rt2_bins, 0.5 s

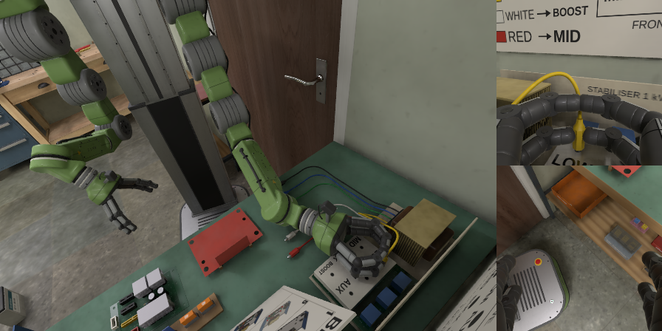R 363 -105 53, 18 52 -83, 92 -38 -4, 126, tips 18 -74 147, 18 74 147, -18 74 147, -18 -74 147. L 726 436 75, 78 63 4, 63 -78 0, 0, tips 18 5 129, 18 -4 129, -18 -11 130, -18 11 130. Base. Camera 889 208 560, -74 4 -67, 23 95 -19

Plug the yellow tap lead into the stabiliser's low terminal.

0 128 128 128 128 128 128 0 128 128 128 128 128 128 128 128 128 128 128 128 128 127 121 128 128 128 255 128 128 128 128 128 128 128 128 128 128 128 128 128 128 128
